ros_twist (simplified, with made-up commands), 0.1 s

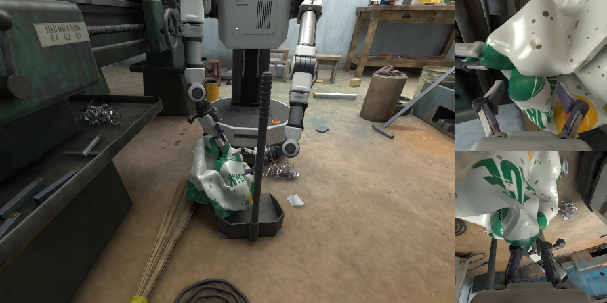R 524 -101 311, -4 42 -91, -94 30 18, 16. L 560 -37 228, 8 -94 -34, -3 34 -94, 93. Camera 1303 -1 733, -85 -8 -52, -10 100 0

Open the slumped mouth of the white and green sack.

right_twist: {linear: {x: 0.000, y: 0.000, z: 0.000}, angular: {x: 0.00, y: 0.00, z: 0.00}}
right_gripper: {position: 0.008}
left_twist: {linear: {x: 0.000, y: 0.000, z: 0.000}, angular: {x: 0.00, y: 0.00, z: 0.00}}
left_gripper: {position: 0.053}
